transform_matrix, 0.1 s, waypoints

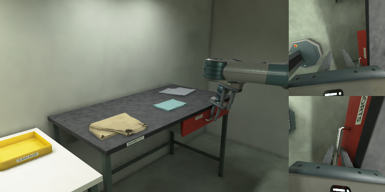R 733 -115 759, 26 0 -97, 97 0 26, 29. L 503 176 981, 17 -1 -98, 98 -6 17, 41. Base. Camera -118 1470 1432, 69 -67 -27, -70 -72 -2
right matrix: 0.001 0.967 0.256 0.733 1.000 -0.001 -0.001 -0.115 -0.001 0.256 -0.967 0.759; gripper: 0.029
left matrix: 0.059 0.983 0.174 0.503 0.998 -0.058 -0.013 0.176 -0.003 0.175 -0.985 0.981; gripper: 0.041
base: 0.000 0.000 0.000

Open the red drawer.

right matrix: 0.001 0.969 0.246 0.733 1.000 -0.002 0.002 -0.115 0.003 0.246 -0.969 0.759; gripper: 0.016
left matrix: 0.059 0.983 0.173 0.504 0.998 -0.058 -0.011 0.176 -0.001 0.173 -0.985 0.981
